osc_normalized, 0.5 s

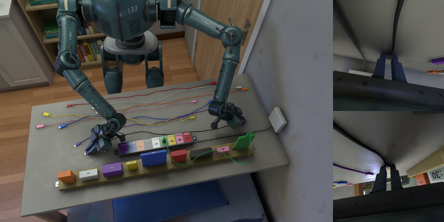R 606 -140 16, 30 -67 -68, 91 40 1, 10. L 457 557 16, -15 70 -70, -98 -21 0, 14. Base. Camera 1057 194 1052, -53 1 -85, 1 100 0

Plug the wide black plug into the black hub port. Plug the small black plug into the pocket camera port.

[0.001, -0.010, 0.151, 0.109, -0.045, -0.096, 1.00, 0.018, -0.069, 0.269, -0.065, -0.090, 0.083, 1.00, 0.000, 0.000, 0.000]
